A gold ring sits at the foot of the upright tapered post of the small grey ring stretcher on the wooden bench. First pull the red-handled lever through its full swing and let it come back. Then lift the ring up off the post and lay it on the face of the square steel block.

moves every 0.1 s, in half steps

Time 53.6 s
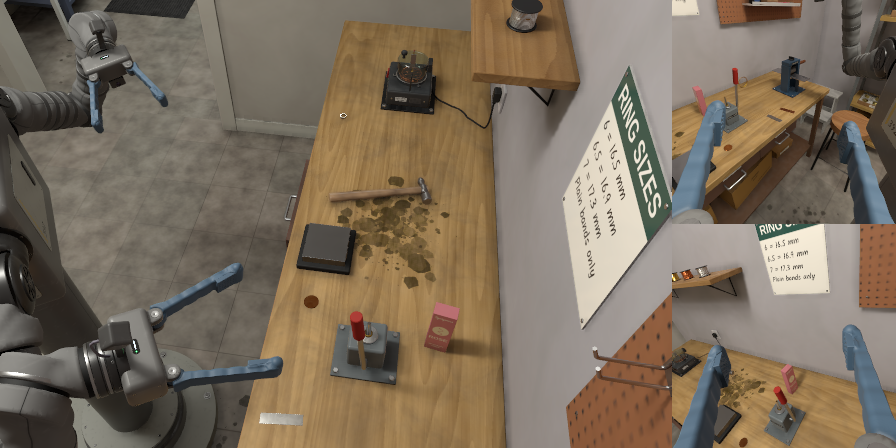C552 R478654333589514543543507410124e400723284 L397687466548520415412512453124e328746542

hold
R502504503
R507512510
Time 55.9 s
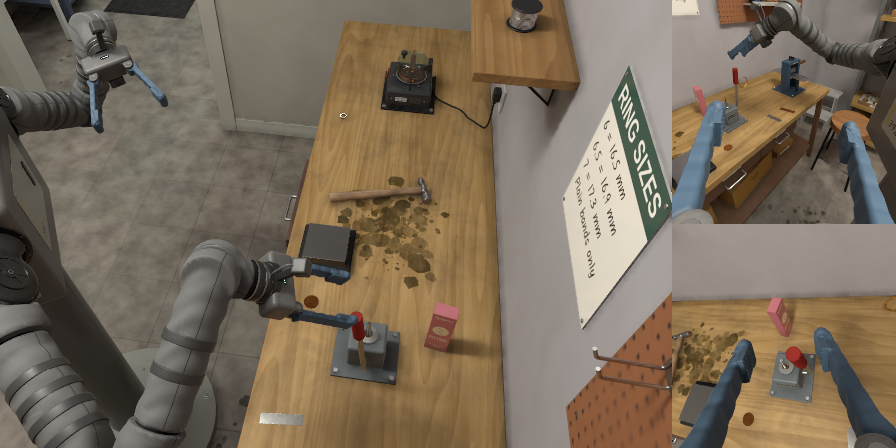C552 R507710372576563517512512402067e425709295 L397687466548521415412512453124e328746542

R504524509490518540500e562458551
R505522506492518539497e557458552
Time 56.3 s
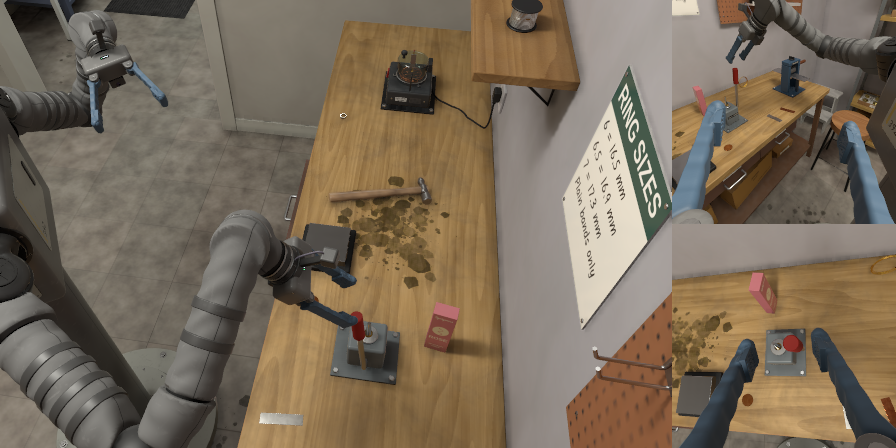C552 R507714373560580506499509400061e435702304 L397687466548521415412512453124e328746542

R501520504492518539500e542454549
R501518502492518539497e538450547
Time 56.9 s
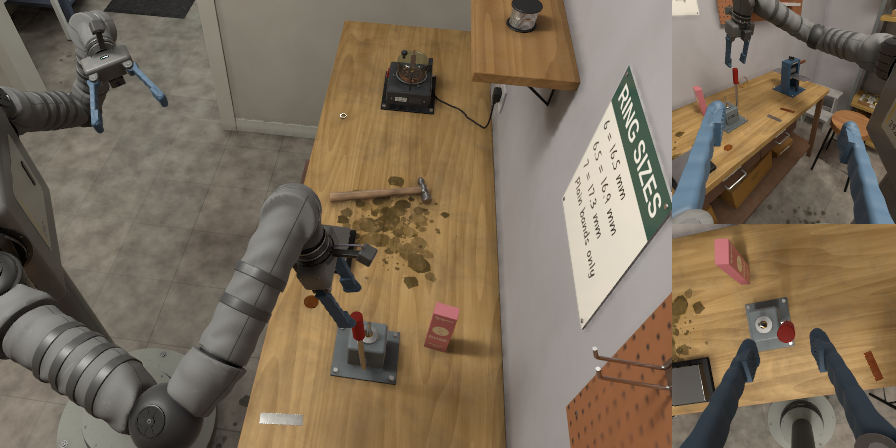C552 R508718374535594495484500401058e443691314 L397687466548520415412512453124e328746542

hold
hold
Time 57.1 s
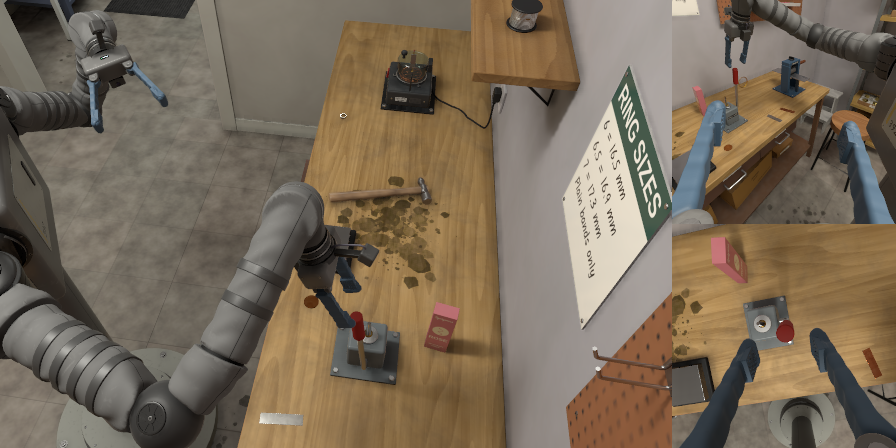C552 R508718374534594494483500401058e443691314 L397687466548520415412512453124e328746542

R503508500
R506516498500498500496e496502495
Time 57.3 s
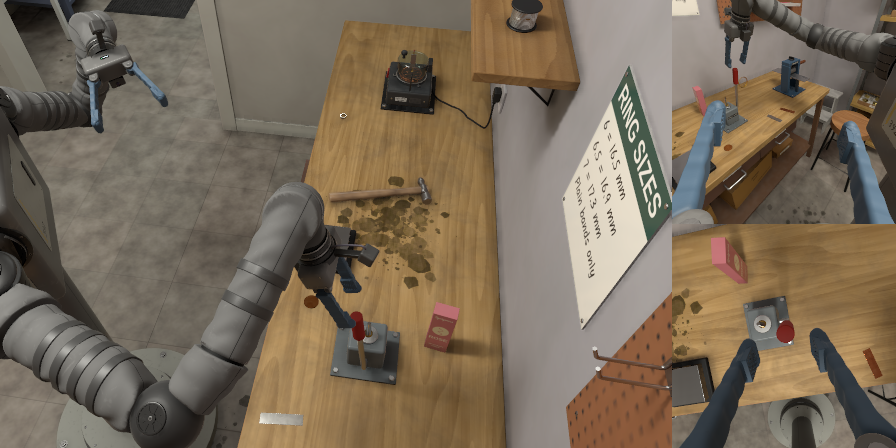C552 R508719374534594494483500401058e443691314 L397687466548520415412512453124e328746542

R512534496e496506491
R516548495500496500489e493508488
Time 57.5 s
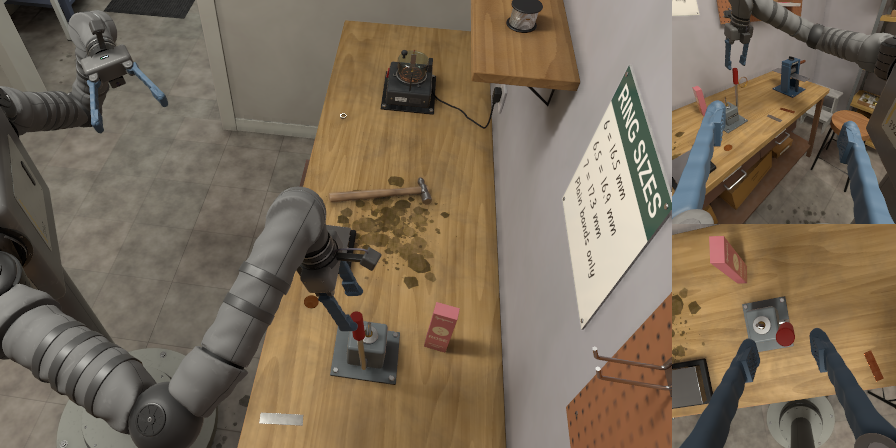C552 R509722373534594494484500401058e443692313 L397687466548520415412512453124e328746542

R519560495e492512489
R521562494500498500486e493510490
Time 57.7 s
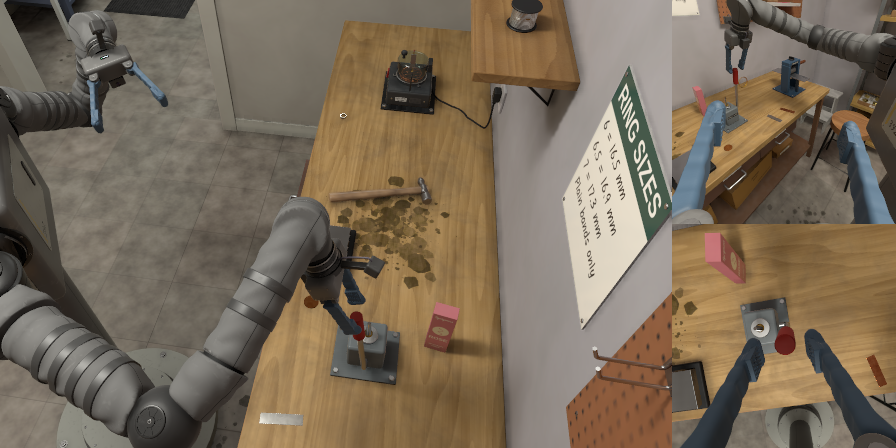C552 R511727373534594494485499401044e442692312 L397687466548520415412512453124e328746542

R516550495e494506492
R512534499e496504495
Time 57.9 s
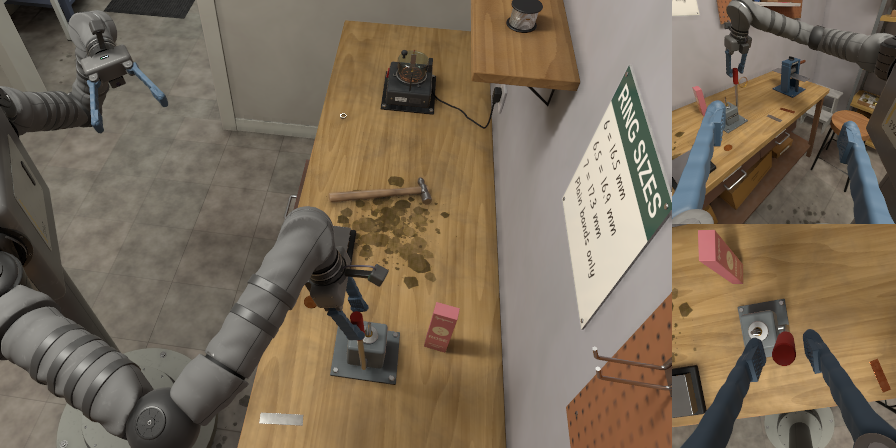C552 R512732372534594494485499401043e442693312 L397687466548520415412512453124e328746542

R506518501e498502497
R503508500
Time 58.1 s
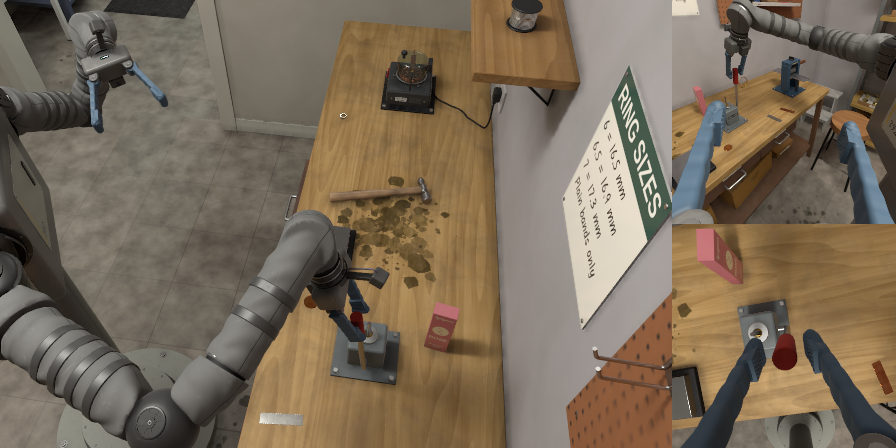C552 R513733372534594494485499401043e442693312 L397687466548520415412512453124e328746542

hold
R500500500500500500460
R500500500500500500460
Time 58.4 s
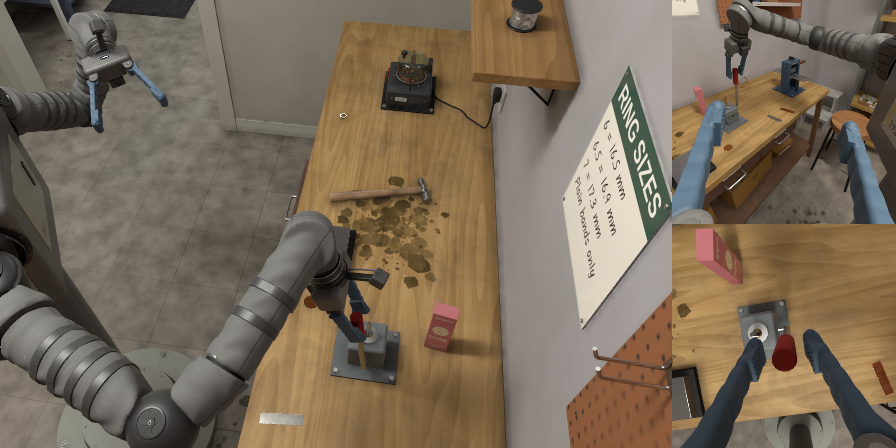C552 R513733372534594494485499401043e442693312 L397687466548520415412512453124e328746542

R500500500500500500460
hold
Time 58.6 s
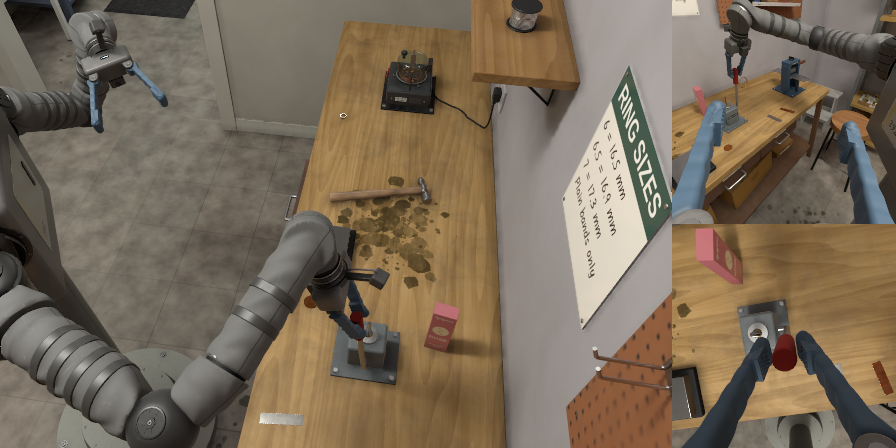C552 R513733372534594494485499401023e442693312 L397687466548520415412512453124e328746542

R500500500500500500472
hold
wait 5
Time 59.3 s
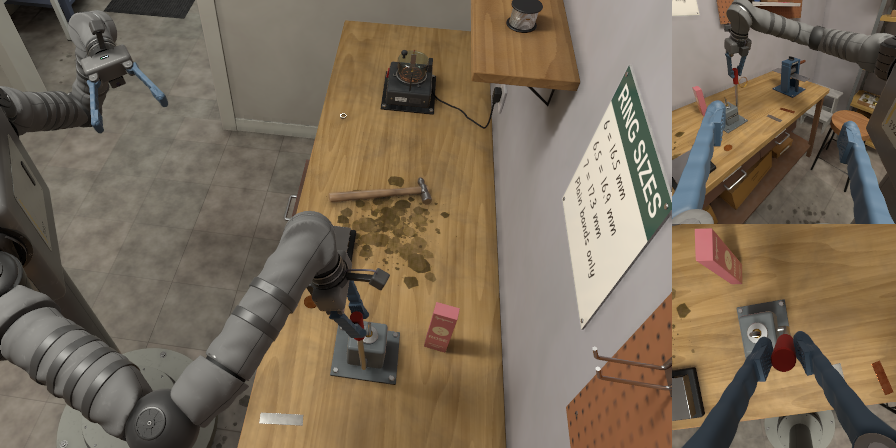C552 R513733372534594494485499401022e442693312 L397687466548520415412512453124e328746542

R491500502502498499500
R481502505500498497500
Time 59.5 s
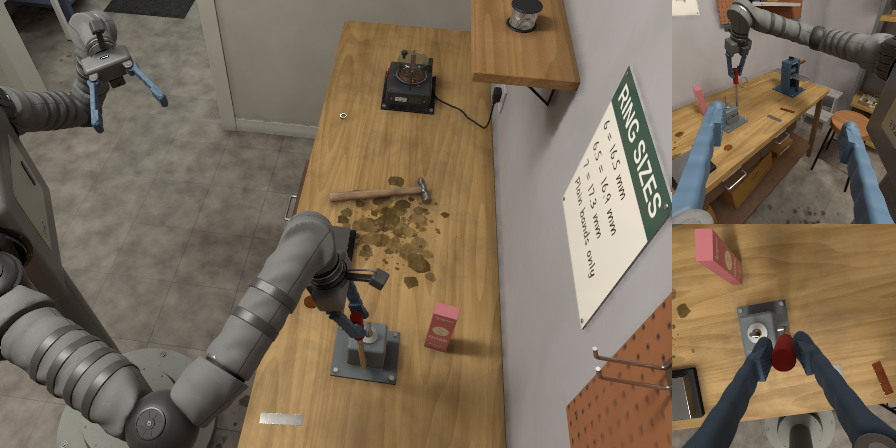C552 R512733372534594494485500401023e442693311 L397687466548520415412512453124e328746542

R460506507500498493500
R444510510500498490500
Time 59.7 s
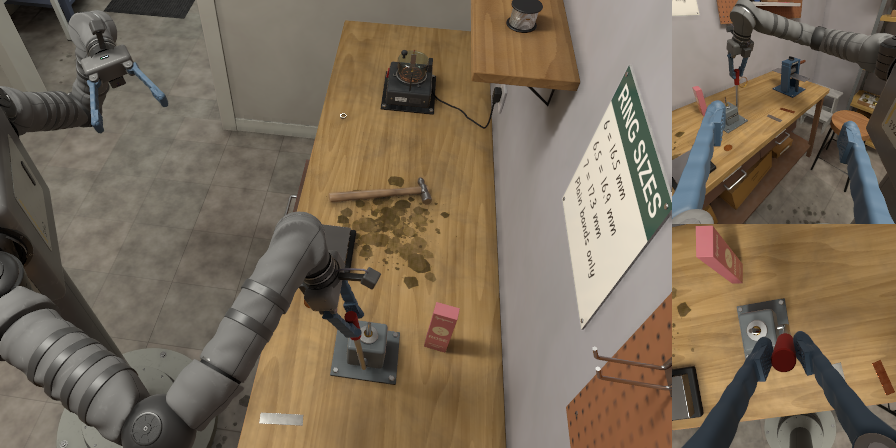C552 R509734373537593494485500401023e441694310 L397687466548520415412512453124e328746542

R427520513500500490500
R415528514499500488500
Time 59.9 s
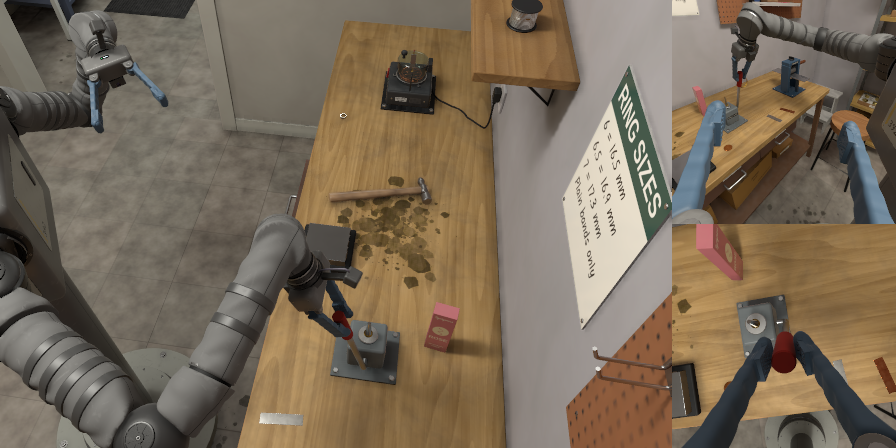C552 R504735373541591494485500401023e438695307 L397687466548520415412512453124e328746542

R408538515499498488500
R408548515499498488500
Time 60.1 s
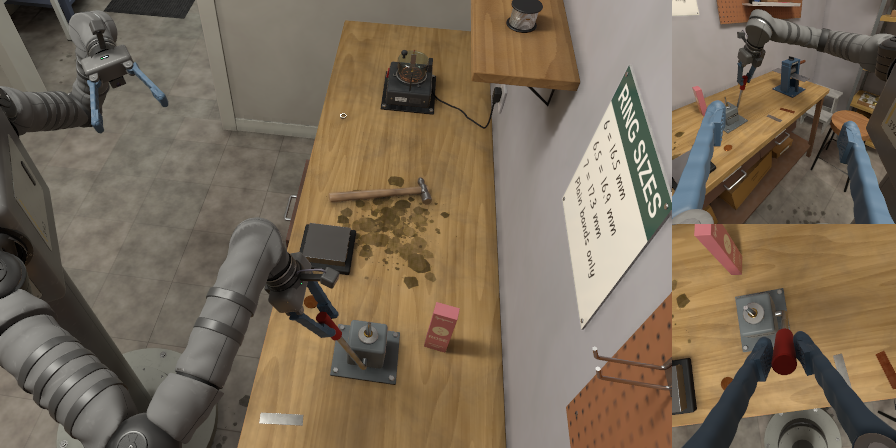C552 R497738374546588493485500401023e436696304 L397687466548520415412512453124e328746542

R411556515499498488500
R417560513497498490500e484508482
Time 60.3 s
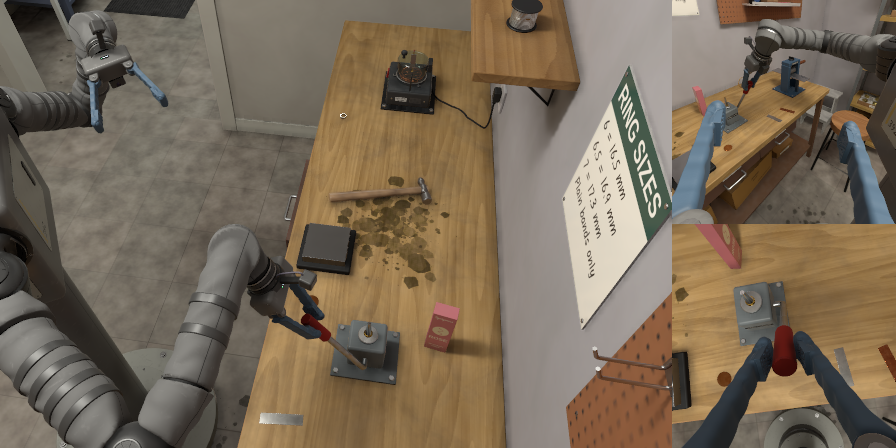C552 R490742375551586493485500401023e434697301 L397687466548520415412512453124e328746542

R427562513498498491500e490482487
R436562511497498492500e499456496
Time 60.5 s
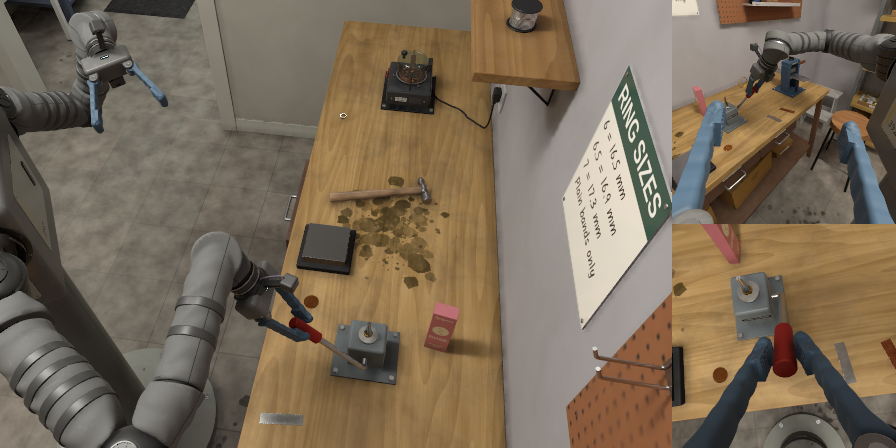C552 R485746376555583492485500401023e433697300 L397687466548520415412512453124e328746542

R444562512498498494500e507438502
R450560510498498497500e512428513
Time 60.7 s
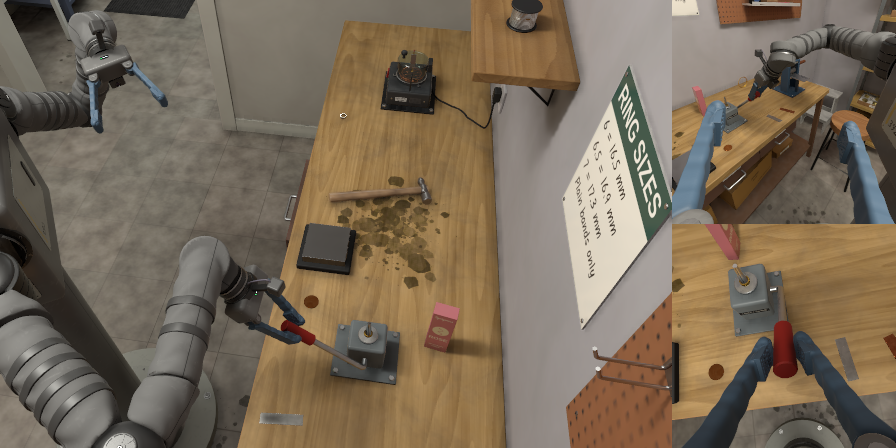C552 R481750377558581491485500401023e433692300 L397687466548520415412512453124e328746542

R460552510500498500500e516430521
R468544507500500503500e515436524
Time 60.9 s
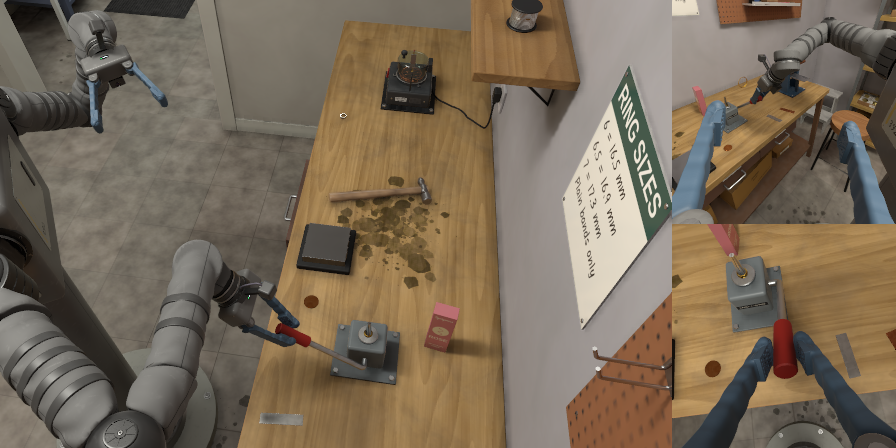C552 R479753377560580491485500401023e434685301 L397687466548520415412512453124e328746542

R476534505e513456520
hold
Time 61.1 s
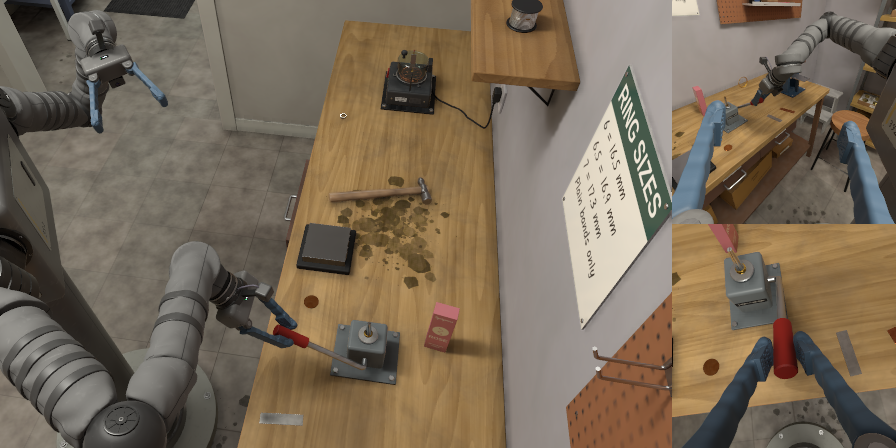C552 R478754377560580491485501401023e435680302 L397687466548520415412512453124e328746542

R485520504499498506500
hold
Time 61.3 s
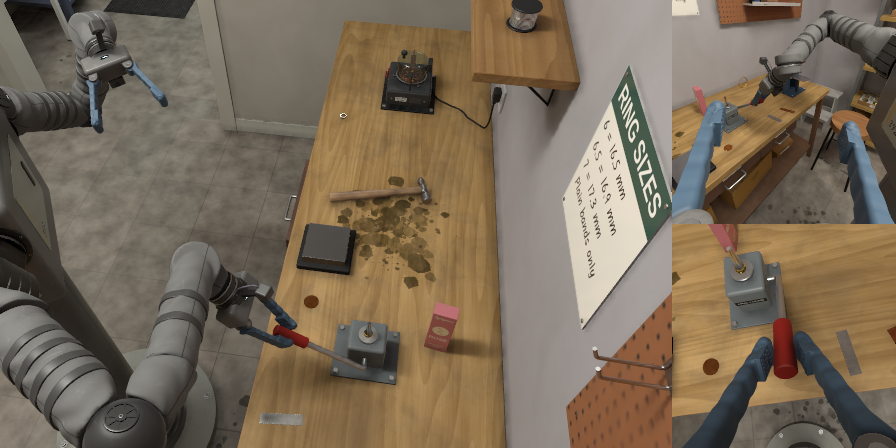C552 R478754377560580491485501401022e435679303 L397687466548520415412512453124e328746542

hold
R495506504500498507500
R504494502500498510500
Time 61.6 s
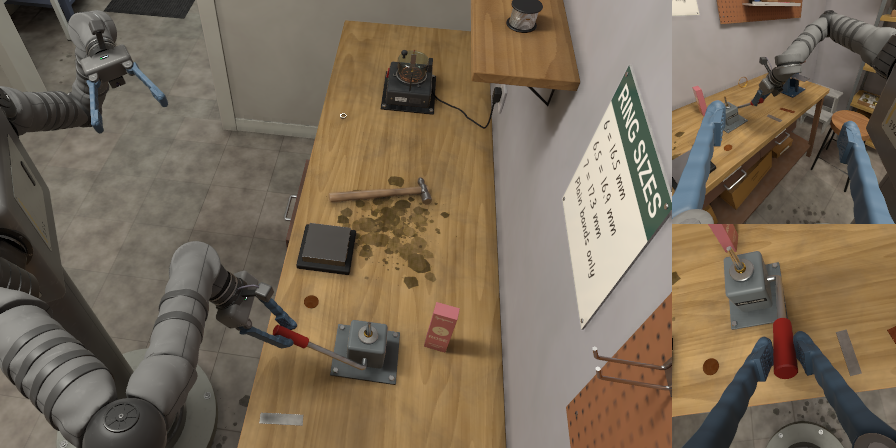C552 R478754377560580491485500401022e435679303 L397687466548520415412512453124e328746542

R520474500501498514500
R533460497502500516500
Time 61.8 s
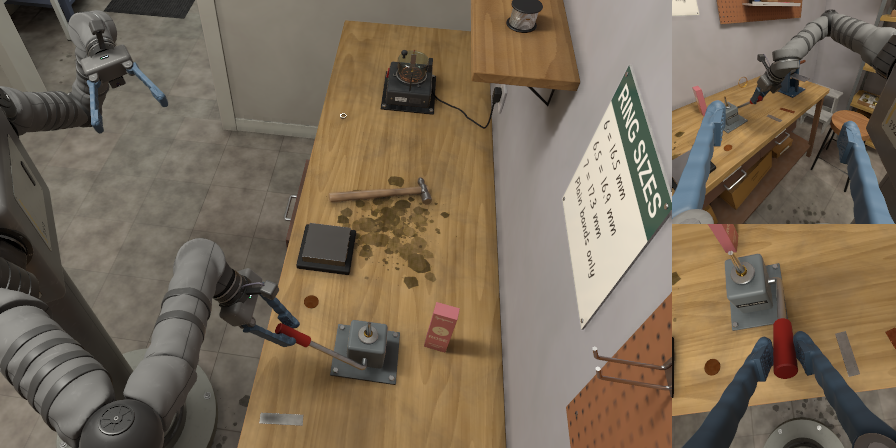C552 R480751377557582491485500401023e434678302 L397687466548520415412512453124e328746542

R548450497502500519500
R559446495503500520500
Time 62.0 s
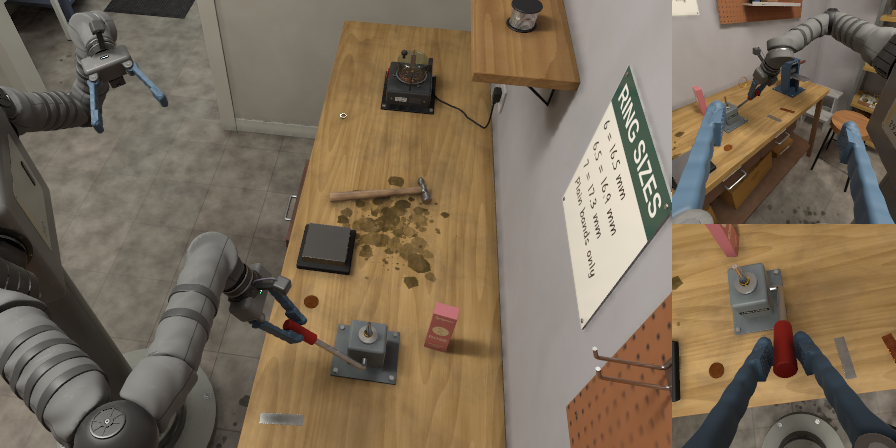C552 R484746376553584492485500401023e433677301 L397687466548520415412512453124e328746542

R570448492503500520500
R577452492505500519500
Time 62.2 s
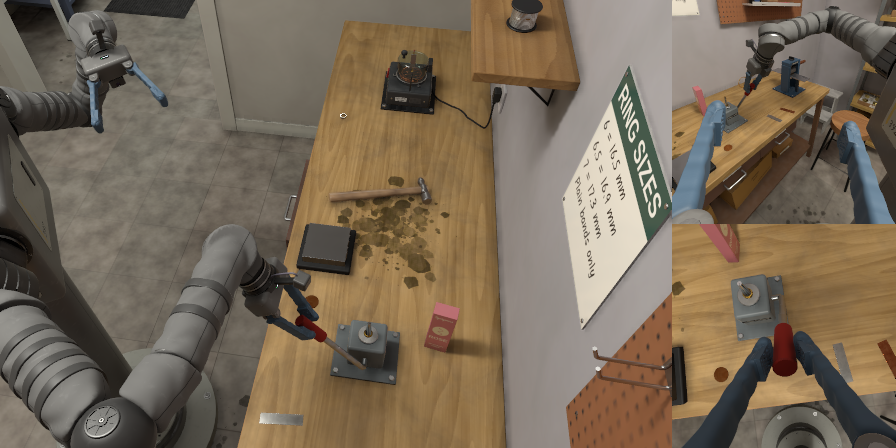C552 R491741375548587492485499401023e433675302 L397687466548520415412512453124e328746542

R581458491503500518500
R581466491503500518500e517476529
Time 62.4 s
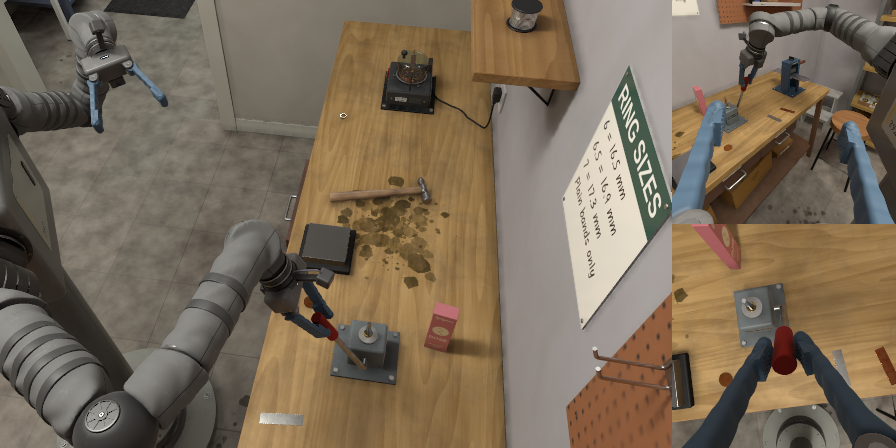C552 R498737374543590493485500401023e434673303 L397687466548520415412512453124e328746542

R574476492504500515500
R562484493502500513500
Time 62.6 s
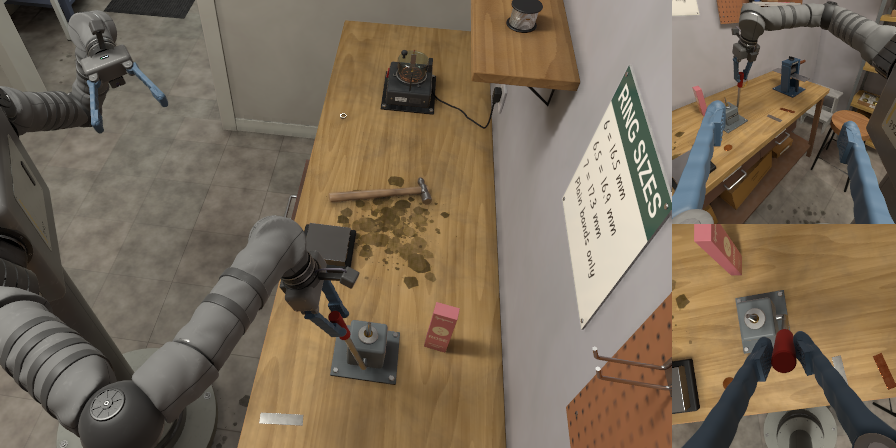C552 R505735373538592494486500401023e436671306 L397687466548520415412512453124e328746542

R549490495502500509500
R538494497502500506529
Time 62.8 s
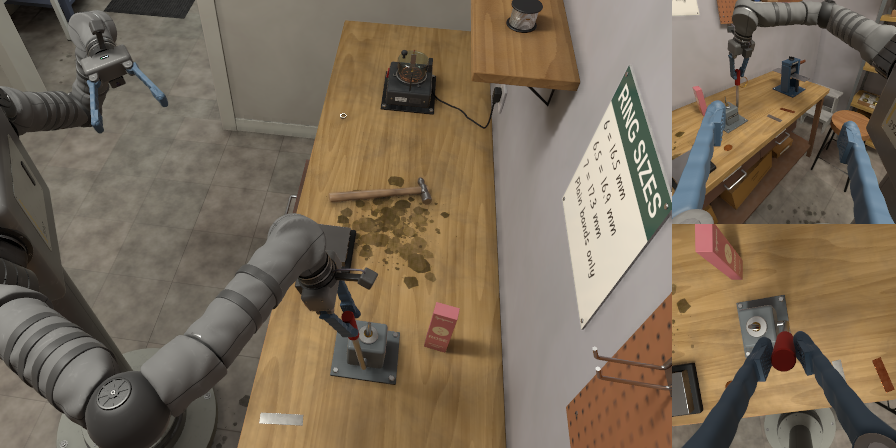C552 R510734373535594495486500401023e438670309 L397687466548520415412512453124e328746542

R522496499
R510498500500500500500
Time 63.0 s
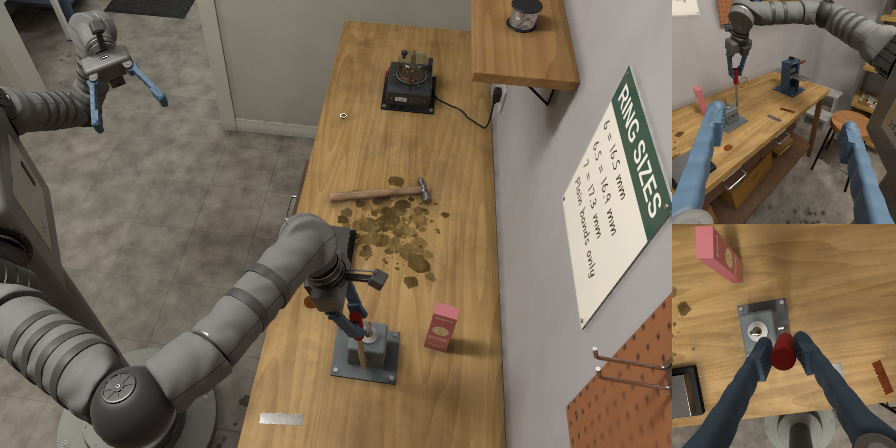C552 R512733372533594495486500401023e438670310 L397687466548520415412512453124e328746542

hold
hold
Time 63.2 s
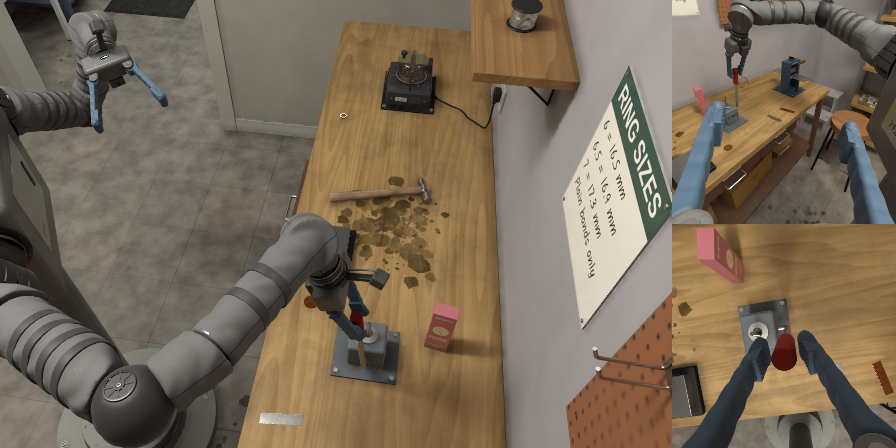C552 R513733372534594495486500401043e439670310 L397687466548520415412512453124e328746542

hold
hold
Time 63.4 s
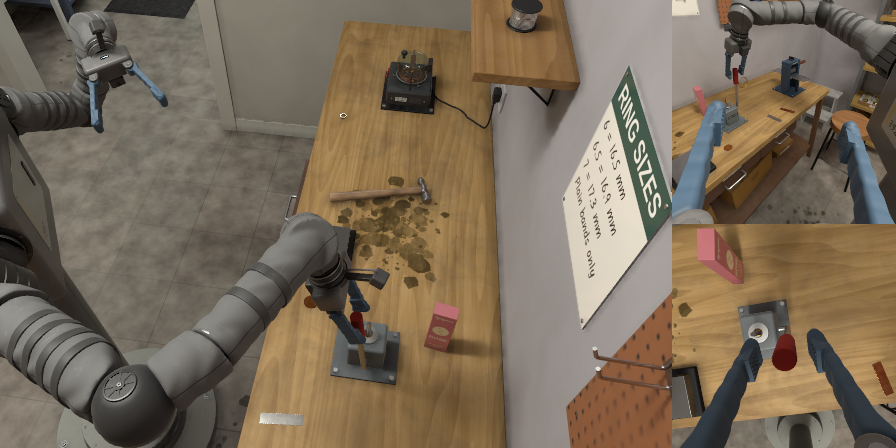C552 R513733372534594495486500401052e439670310 L397687466548520415412512453124e328746542

hold
R493492500
R484482502
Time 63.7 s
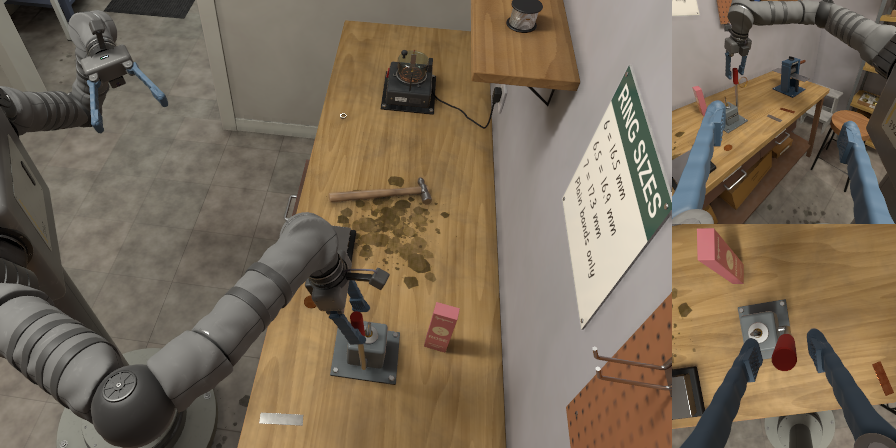C552 R512733372534594495486500401052e439670310 L397687466548520415412512453124e328746542

R466462508500500500497
R452448519500502500495
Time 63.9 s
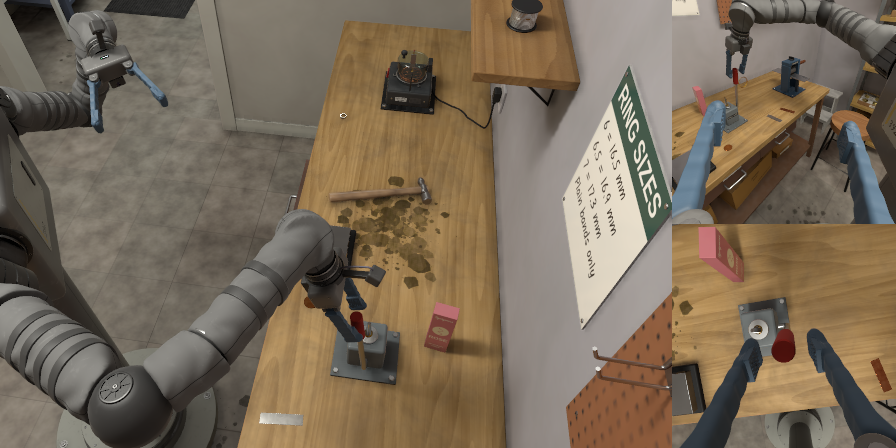C552 R511731373534594495486500401052e438669309 L397687466548520415412512453124e328746542

R449452549500510500500
R455470582500518500500
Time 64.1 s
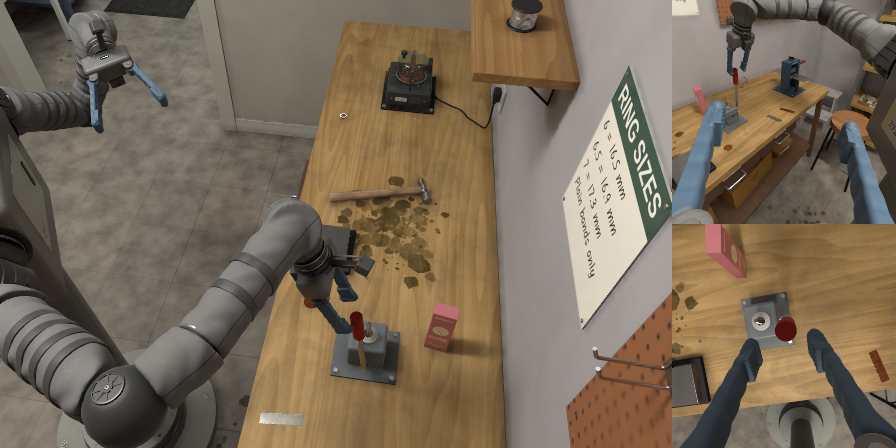C552 R505725376535594495484500401052e437667309 L397687466548520415412512453124e328746542

R472496612500528503500
R484518625500532503496
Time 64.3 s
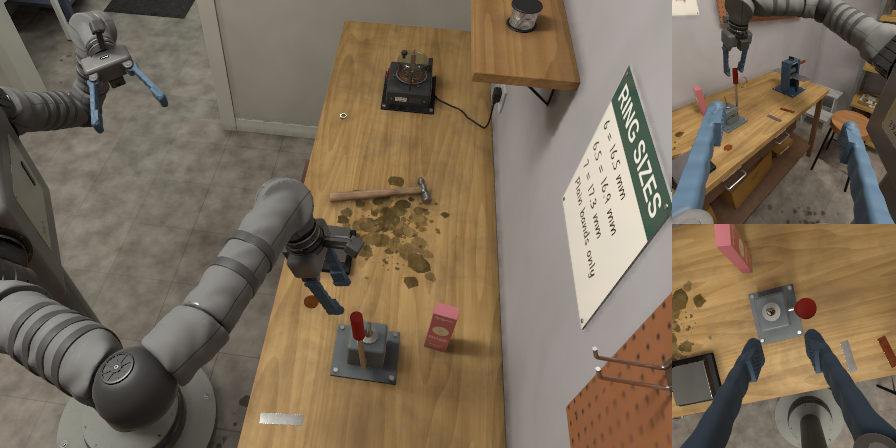C552 R502724385534594492477500403047e441664316 L397687466548520415412512453124e328746542

R493542623498536501500
R496560614500534500500
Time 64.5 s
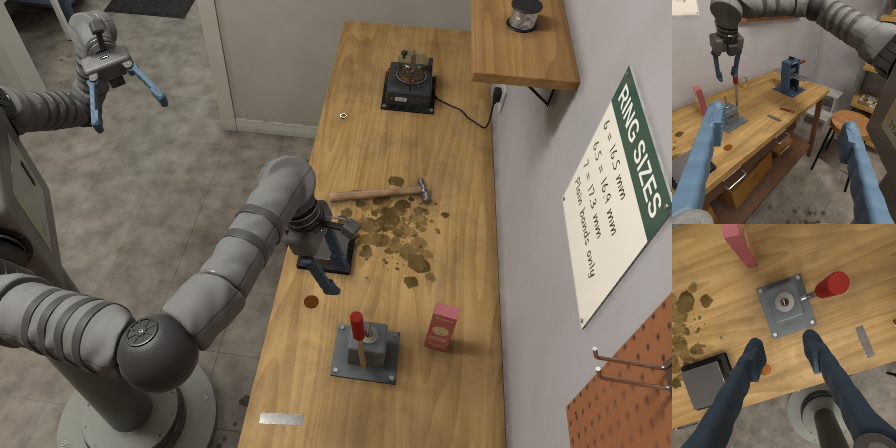C552 R502727396532594488467500406043e446663327 L397687466548521415412512453124e328746542

R497574585500530500500e537520595
R497576555502526499500
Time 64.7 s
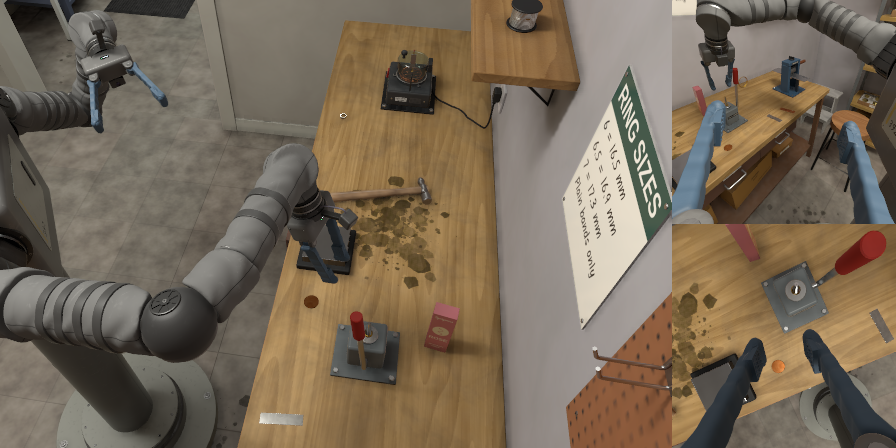C552 R502733404531594485457499410043e450665337 L397687466548521415412512453124e328746542

R498564527502520499500
R498546511502512499497
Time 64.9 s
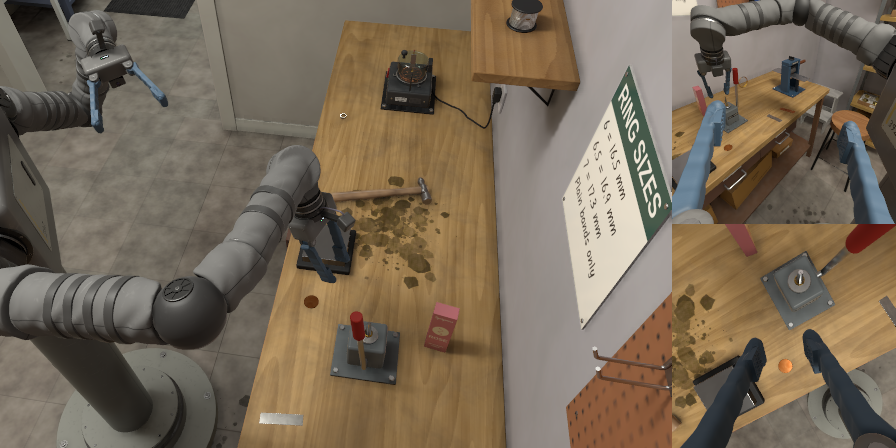C552 R501739407530594483451499413043e452667341 L397687466548520415412512453124e328746542

R500524503
R500510500500502500497
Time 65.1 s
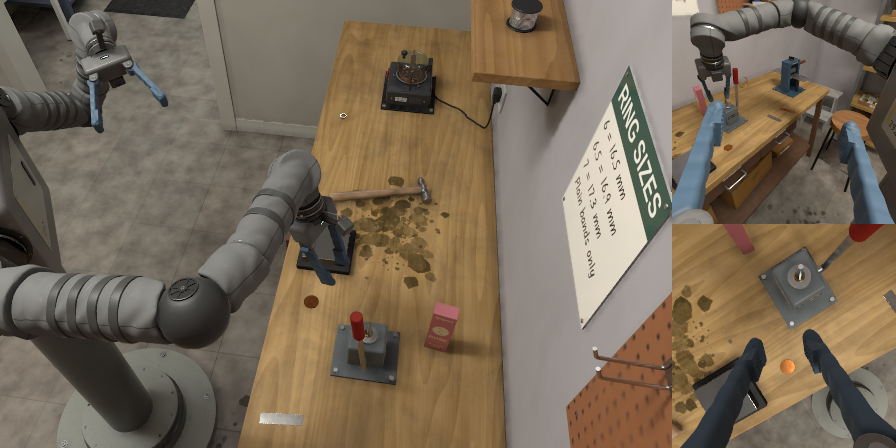C552 R501742408530594482449500414043e452669342 L397687466548520415412512453124e328746542

hold
R500500500500500500497
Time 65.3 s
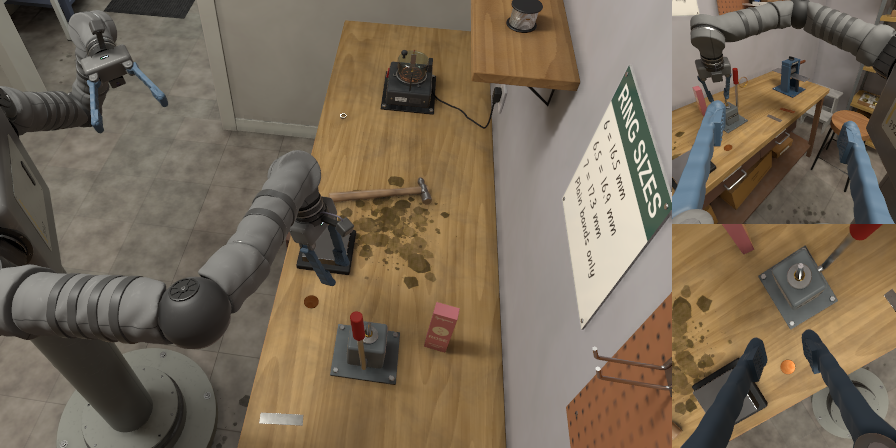C552 R501742408530594482449500414040e452669342 L397687466548520415412512453124e328746542

hold
R500500500
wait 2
R507504492
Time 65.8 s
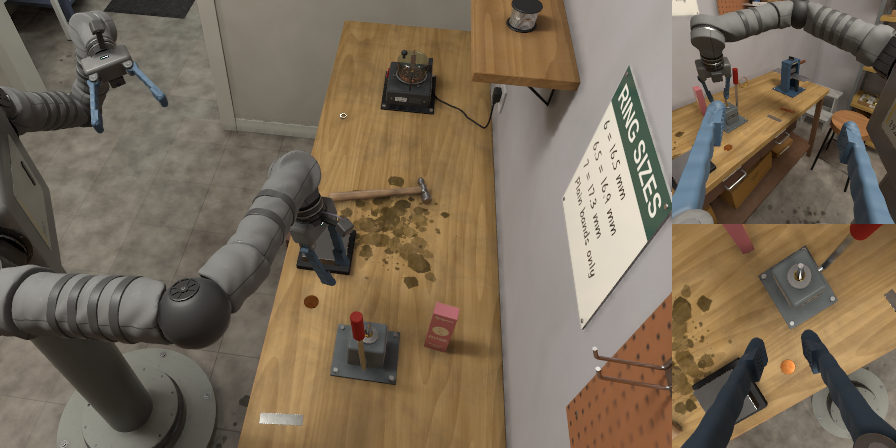C552 R501742408530594482449500414040e452669342 L397687466548520415412512453124e328746542

R514508482500500500497
R529516463
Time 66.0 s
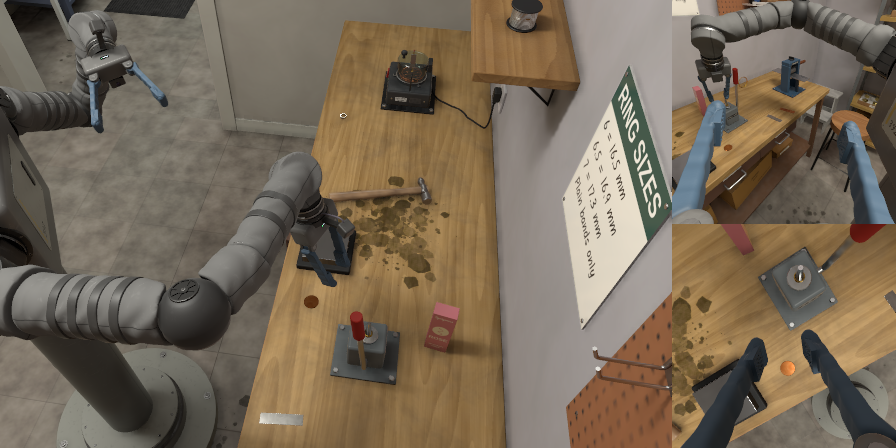C552 R502743407530594482449500414040e452669342 L397687466548520415412512453124e328746542

R543524445500500500494
R559534425
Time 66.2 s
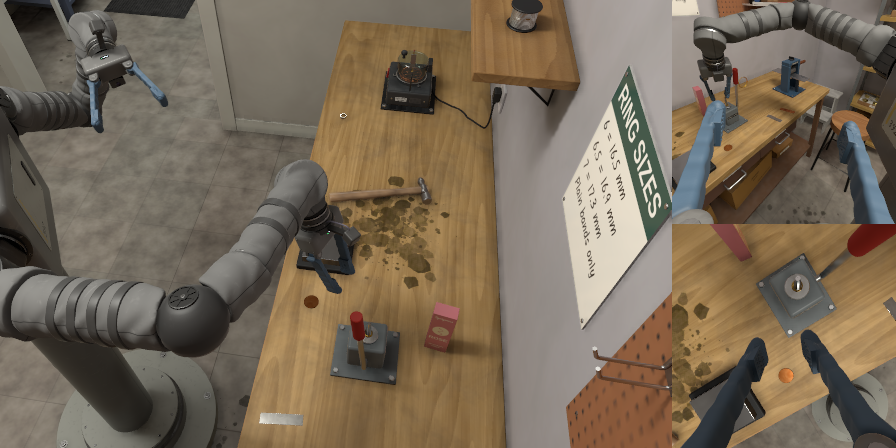C552 R506745403530594482449500414034e452671339 L397687466548520415412512453124e328746542

R567544416
R567556419
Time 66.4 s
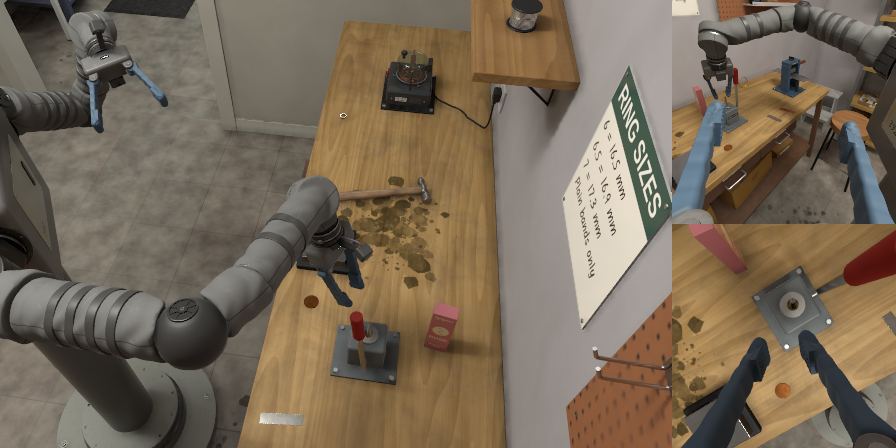C552 R511748395529594482449500414034e451673335 L397687466548520415412512453124e328746542

R559568432
R543574455
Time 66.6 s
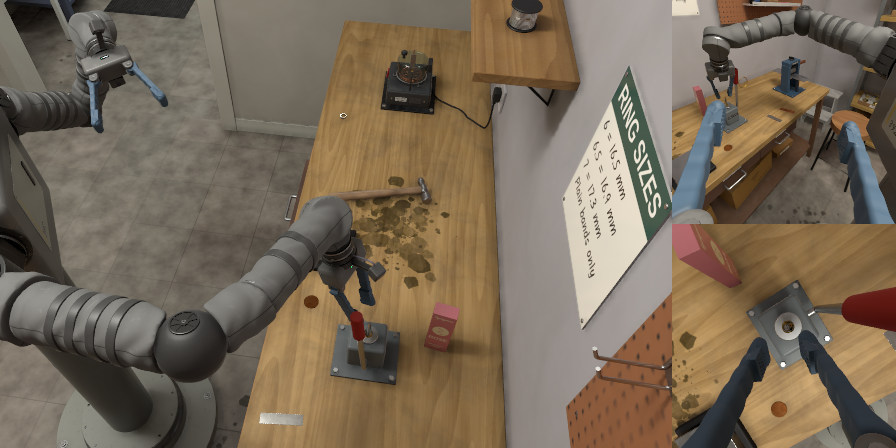C552 R517754389529594482449500414034e451677333 L397687466548520415412512453124e328746542

R531572474
R520562487
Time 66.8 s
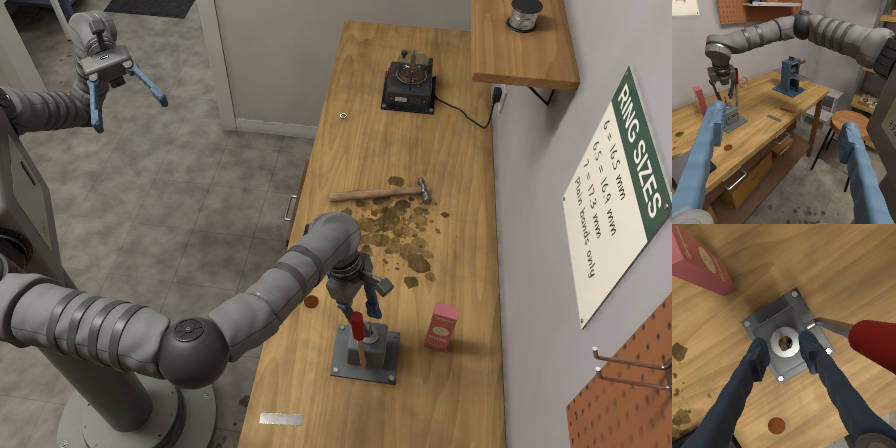C552 R520760386529594482449499414034e452681333 L397687466548520415412512453124e328746542

R512552493
R508538497
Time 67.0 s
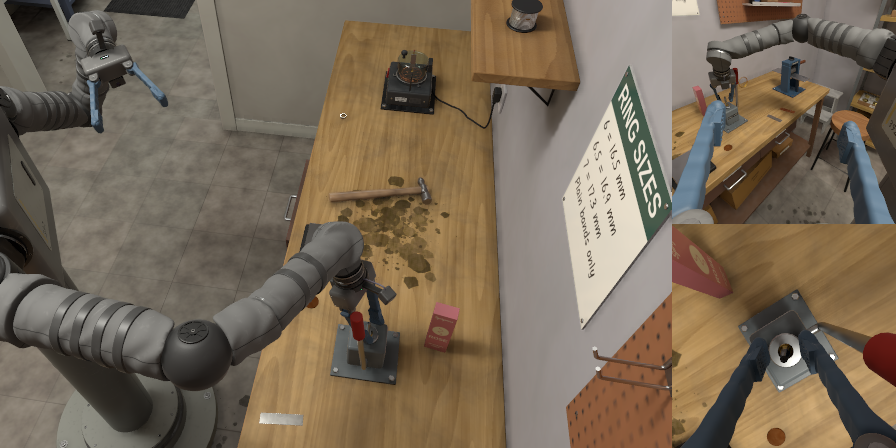C552 R521765385529594482449500414034e452683333 L397687466548520415412512453124e328746542

R502528499
hold
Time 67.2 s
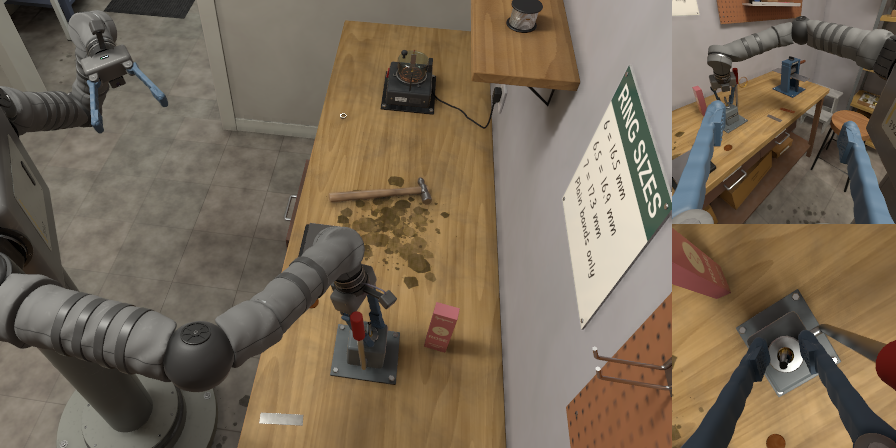C552 R521768385529594482449500414034e452685333 L397687466548520415412512453124e328746542

R500508500
R500506500500500500497
R500506500500500500490
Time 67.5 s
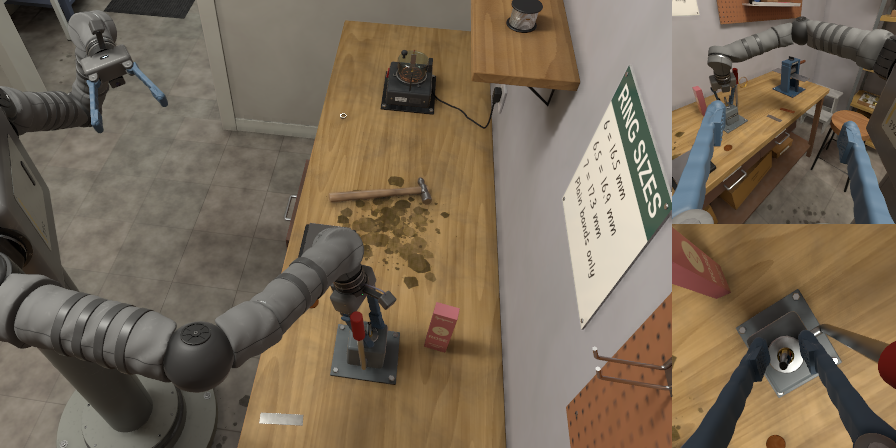C552 R521768385530594482449500414034e452685333 L397687466548520415412512453124e328746542

R500506500500500500490
R500506500500500500490
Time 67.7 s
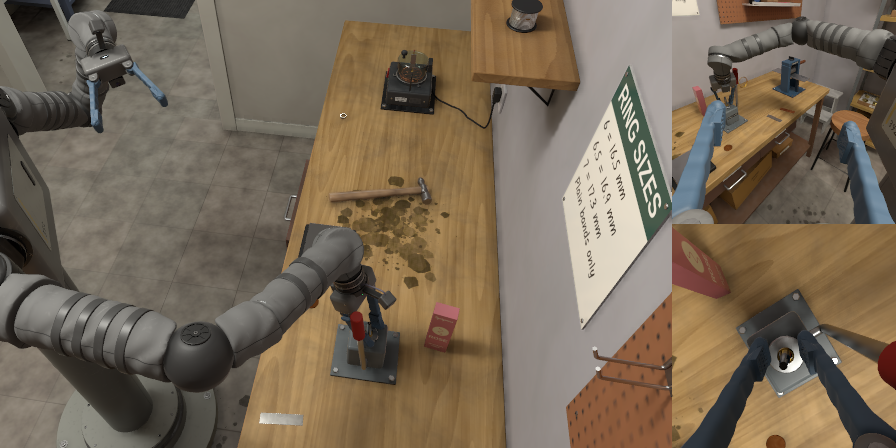C552 R521768385530594482449500414024e452685333 L397687466548520415412512453124e328746542

R500508500500500500490
R499506498500500500490
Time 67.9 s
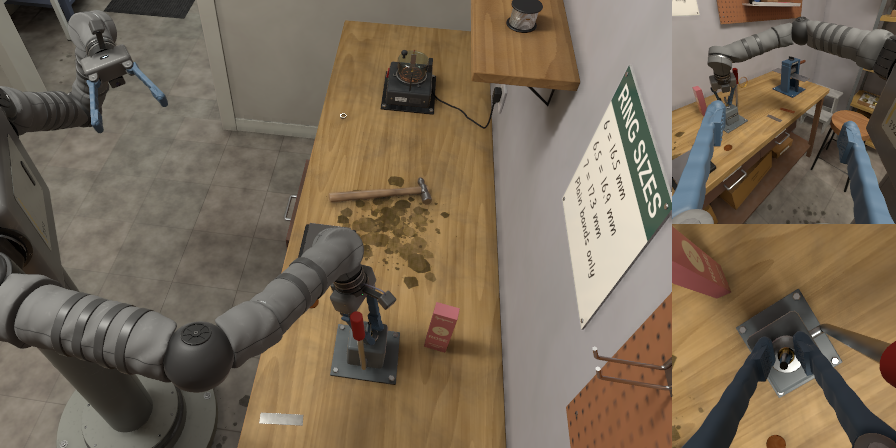C552 R521768385530594482449500414018e452685333 L397687466548520415412512453124e328746542

R500506497500500500490
R500504500500500500491
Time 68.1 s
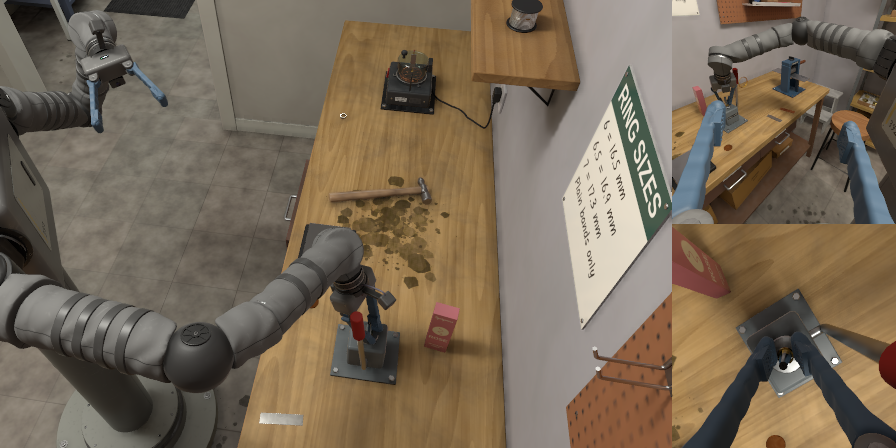C552 R521768385530594482449500414017e452685333 L397687466548520415412512453124e328746542

R500504500500500500491
R500504500500502500491
R500500500
